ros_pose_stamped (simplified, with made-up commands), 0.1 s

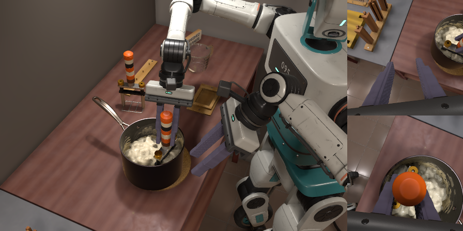R 477 14 185, 16 35 -93, 93 -37 2, 29. L 434 197 302, 56 -9 -83, -17 -99 0, 44. Base. Camera 587 686 941, -14 -71 -69, -98 19 0
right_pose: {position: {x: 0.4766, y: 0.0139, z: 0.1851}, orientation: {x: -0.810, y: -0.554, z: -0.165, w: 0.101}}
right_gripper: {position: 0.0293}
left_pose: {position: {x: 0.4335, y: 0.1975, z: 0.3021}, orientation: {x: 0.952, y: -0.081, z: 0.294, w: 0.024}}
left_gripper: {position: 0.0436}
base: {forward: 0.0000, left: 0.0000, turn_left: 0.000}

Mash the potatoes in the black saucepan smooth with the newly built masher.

right_pose: {position: {x: 0.4825, y: 0.0056, z: 0.2251}, orientation: {x: -0.809, y: -0.555, z: -0.156, w: 0.111}}
right_gripper: {position: 0.0002}
left_pose: {position: {x: 0.4328, y: 0.1973, z: 0.3035}, orientation: {x: 0.952, y: -0.081, z: 0.294, w: 0.024}}
